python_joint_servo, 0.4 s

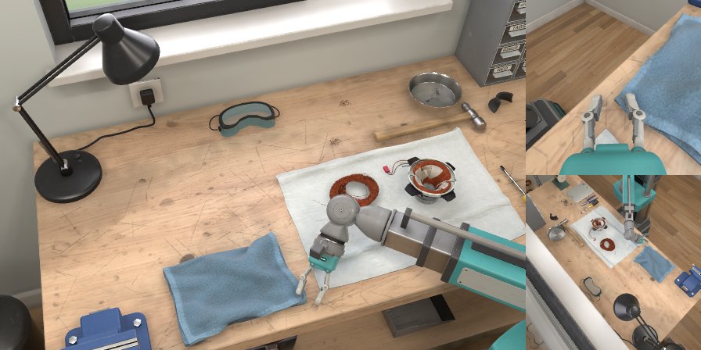R joints -47 37 58 54 -88 91, 328 534 848, -58 57 -58, 70 71 0, 32. Torso joints 463. Camera -230 795 1990, 61 -18 -77, -28 -96 -1
arm.servo_j([-0.824, 0.037, 0.058, 0.946, -1.542, 1.589])
arm.gripper.move(0.032)
torso.move(0.463)

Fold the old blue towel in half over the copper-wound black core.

arm.servo_j([-0.798, 0.030, 0.051, 1.100, -1.564, 1.578])
